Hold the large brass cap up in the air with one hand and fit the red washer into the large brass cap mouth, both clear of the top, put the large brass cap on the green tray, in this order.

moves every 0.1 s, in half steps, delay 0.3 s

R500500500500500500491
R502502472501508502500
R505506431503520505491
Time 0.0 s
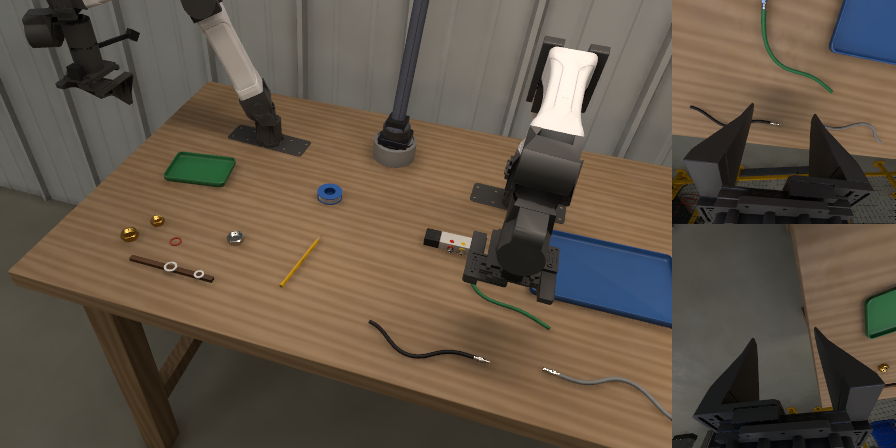C541 R378656538498600501593502463075 L573657404500600501593500463075

R513510395503528507500
R523514374502534508491
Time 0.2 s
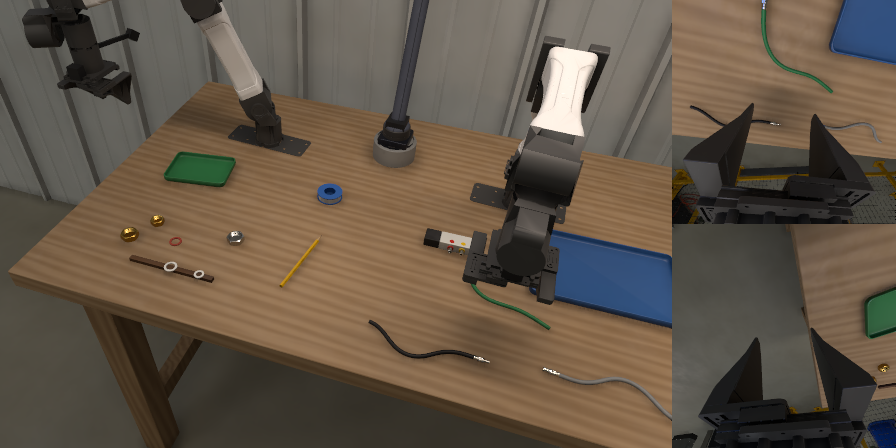C541 R378656537499600500593501463066 L573657404500600501593500463075

R534516369502536508500
R540518369500536509491
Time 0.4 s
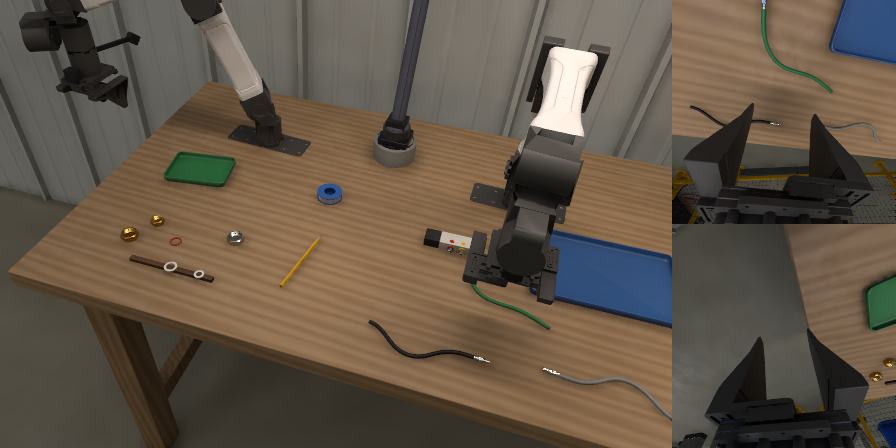C541 R378657531497600501590503457057 L573657404500600501593500463075

R545520369500534509500
R547522370498534510492
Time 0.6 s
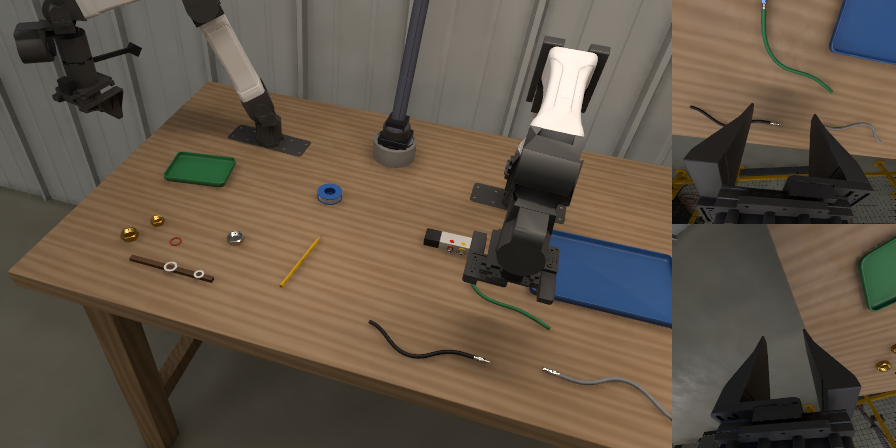C541 R380657520494600502585506448048 L573657404500600501593500463075

R553522373497532508500
R561520376495532509492
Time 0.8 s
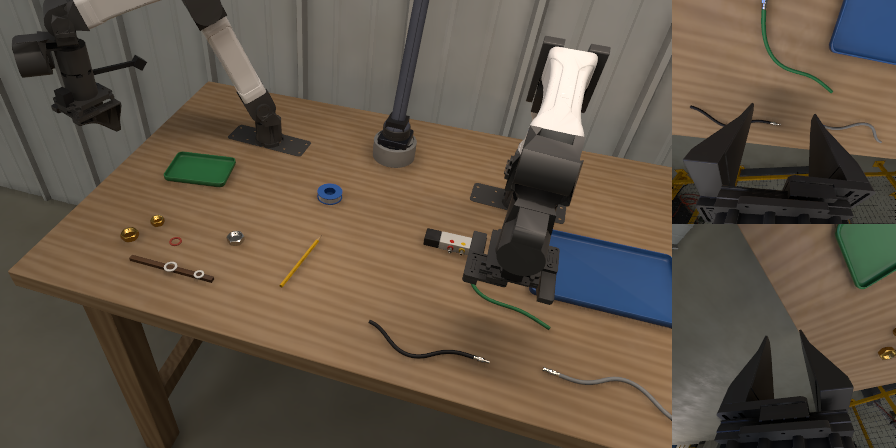C541 R383659508491600502579509439039 L573657404500600501593500463075

R568518377493532510500
R572514380492532511492
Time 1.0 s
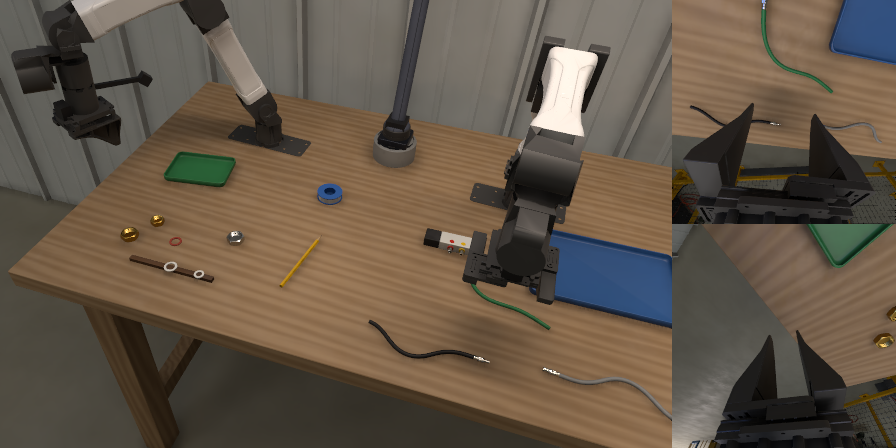C541 R387660497488599503572510431031 L573657404500600501593500463075

R575516386491532509500
R581520389490532507493
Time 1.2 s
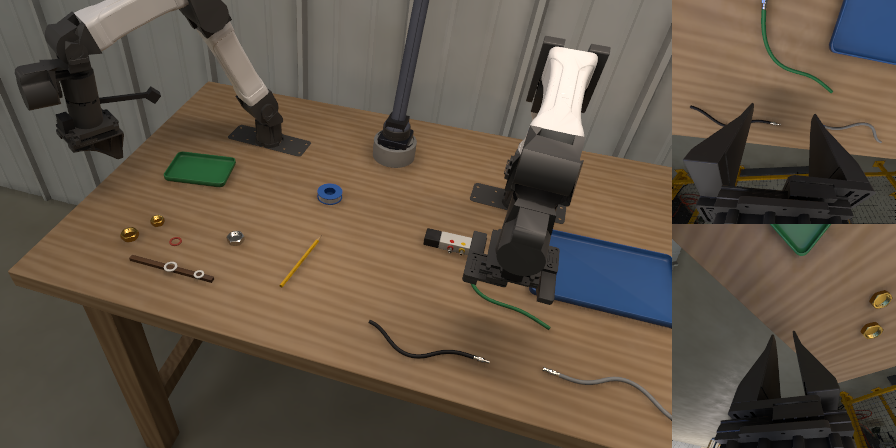C541 R393662486486599502565511424023 L573657404500600501593500463075

R584522392488532508500
R590520394486530507493
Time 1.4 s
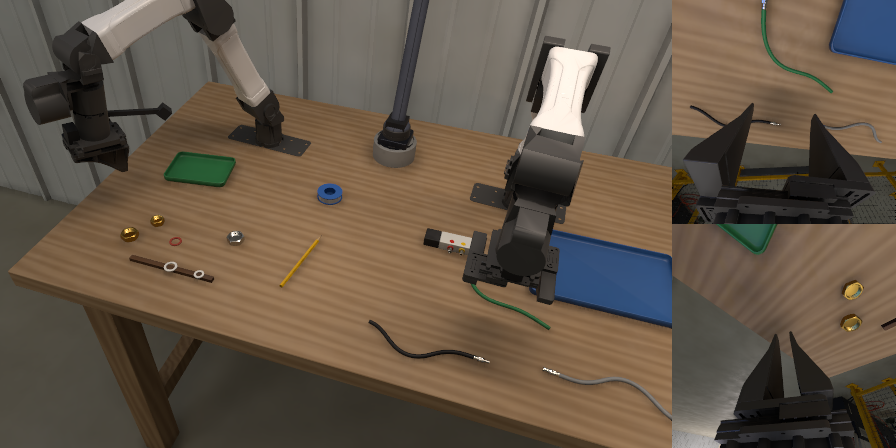C541 R399663476482598500557511418015 L573657404500600501593500463075

R594518399484530508500
R595522405485528505500
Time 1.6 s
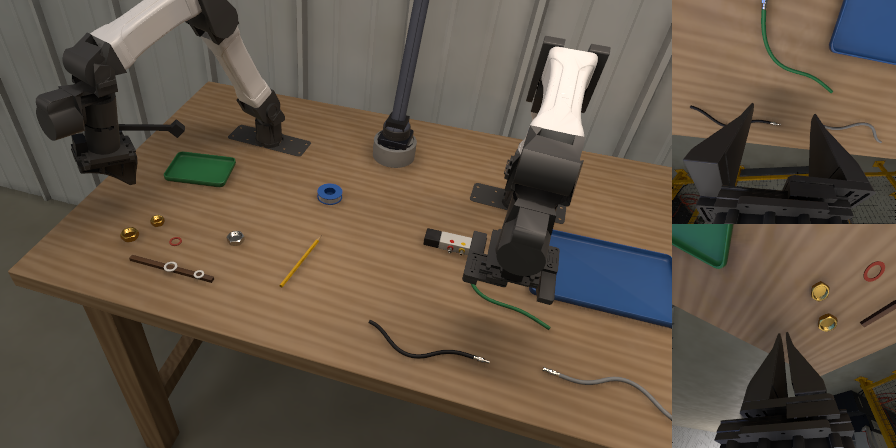C541 R406665466481598499548509413007 L573657404500600501593500463075

R576532427488522503500
R545542459
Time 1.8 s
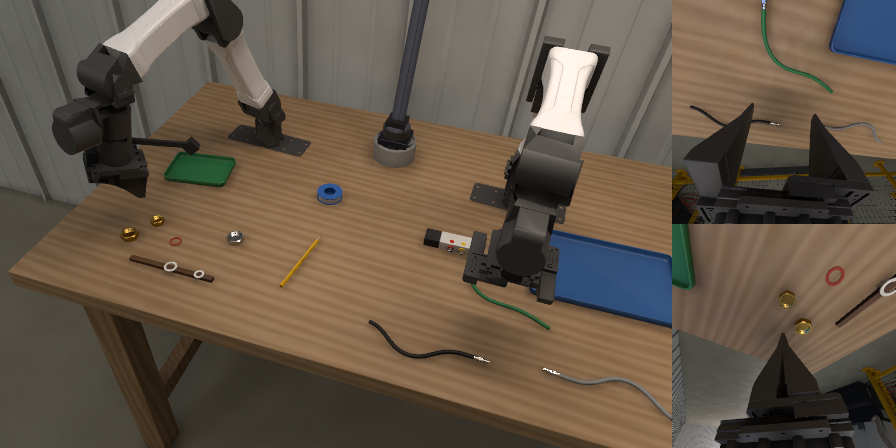C541 R413666457478597496540505409000 L573657404500600501593500463075

R521538484500506500500
R507526497
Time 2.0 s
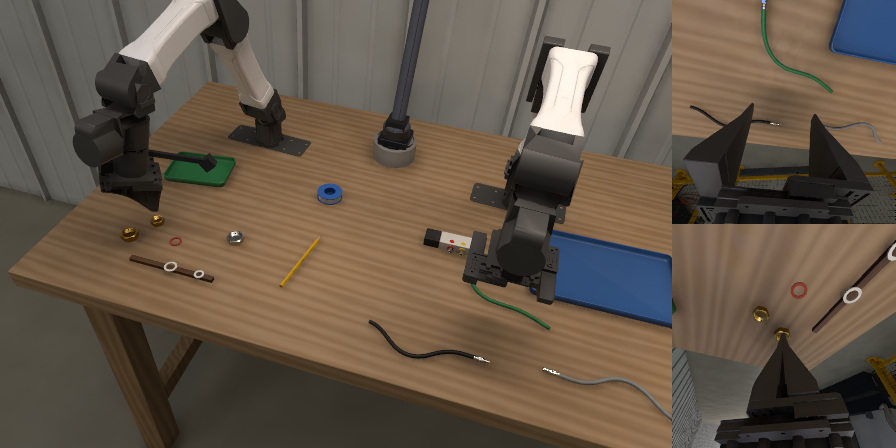C541 R421667449476597493532501405000 L573657404500600501593500463075

hold
hold
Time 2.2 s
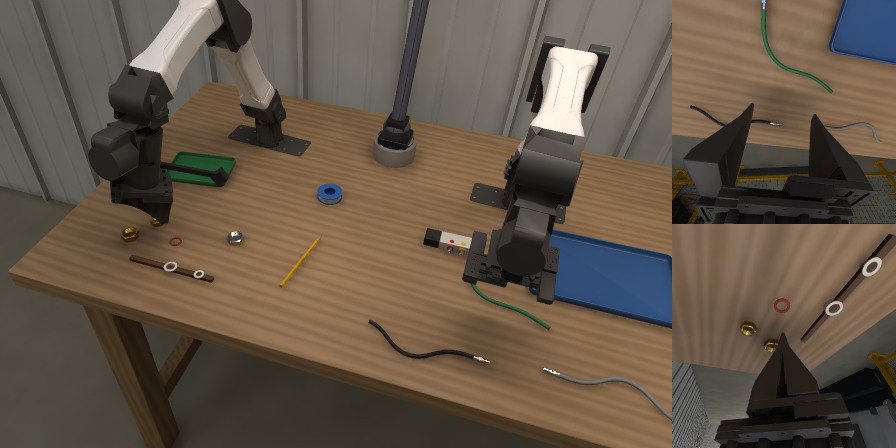C541 R425671446476597492529500404000 L573657404500600501593500463075

R501510502501500502500
R506530504497500504500
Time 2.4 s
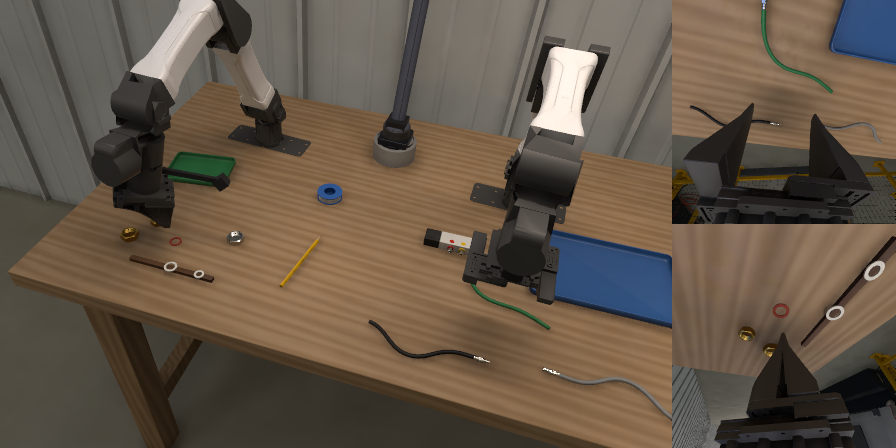C541 R426672445476597492528500404000 L573657404500600501593500463075

R512550507493500503500
R512546507495500503500
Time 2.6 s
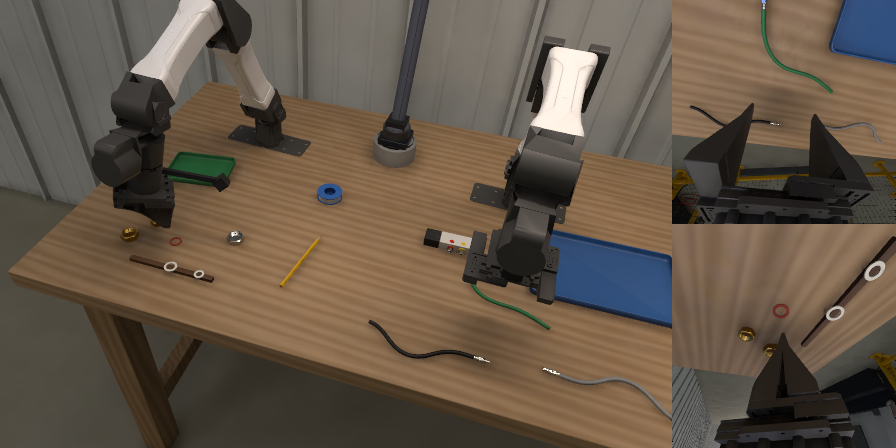C541 R426672445475597492528500404000 L573657404500600501593500463075

R504528505
hold
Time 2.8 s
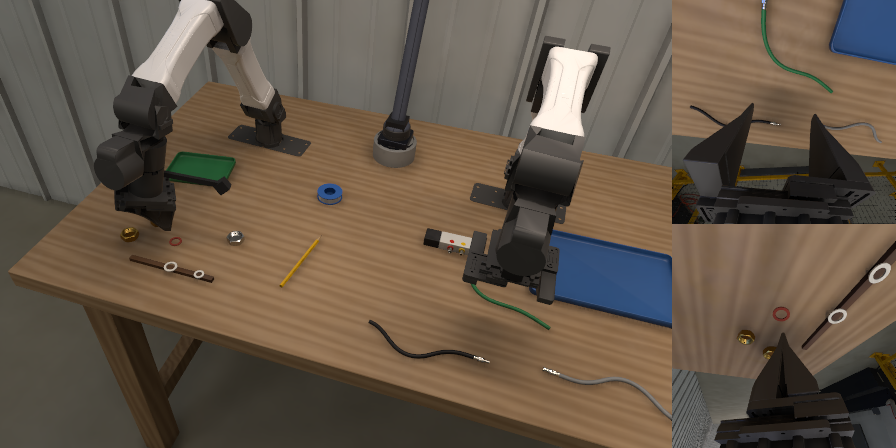C541 R426675446475596492528499404000 L573657404500600501593500463075

R501498497
hold
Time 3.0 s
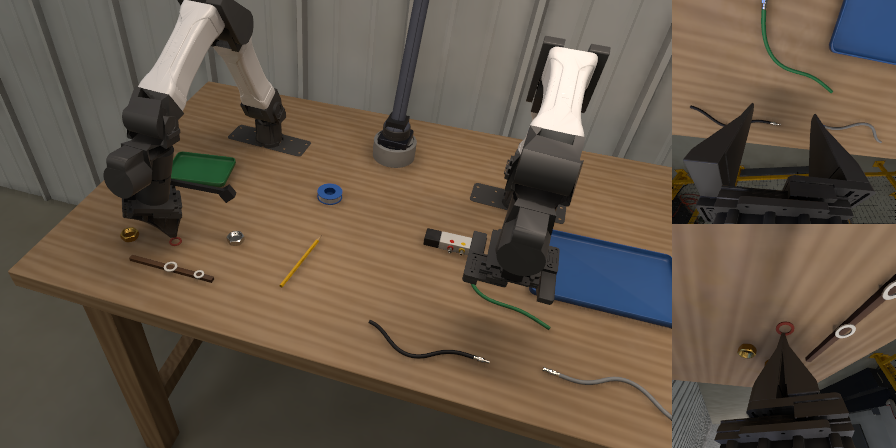C541 R427680447475596491528499404000 L573657404500600501593500463075

hold
R504494498498500501500
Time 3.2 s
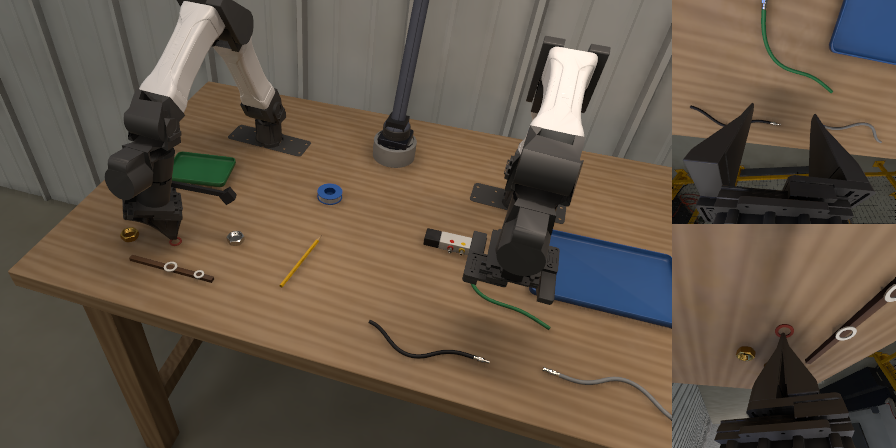C541 R427681446474596490528498404000 L573657404500600501593500463075

R507492497496500500500
R506502499497500499500
R504512503500500500500
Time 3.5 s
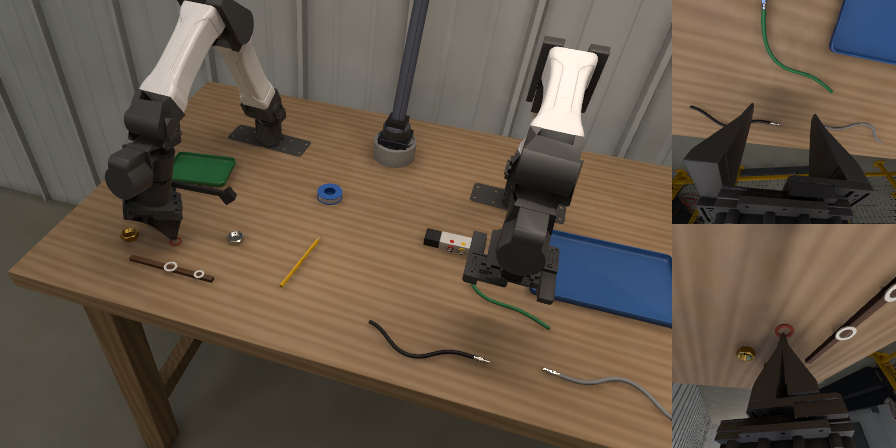C541 R427681446474596490528498404000 L573657404500600501593500463075

R503514501
R504512500
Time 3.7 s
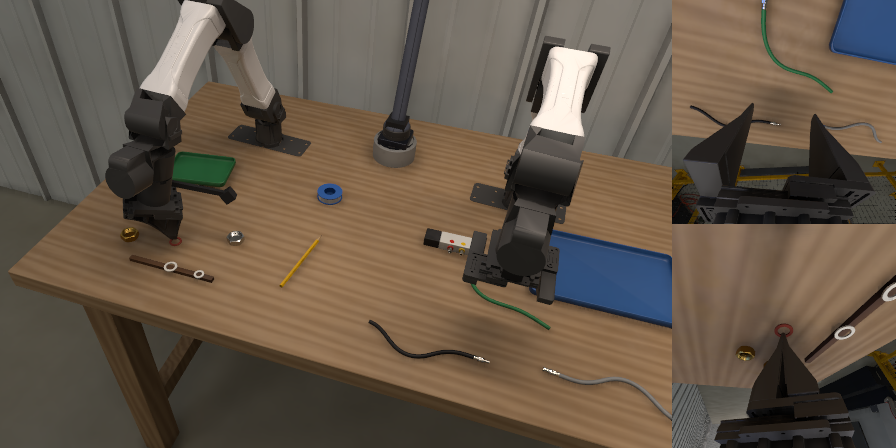C541 R427680446474596489528497404000 L573657404500600501593500463075

R509504500
R512500503498500501500
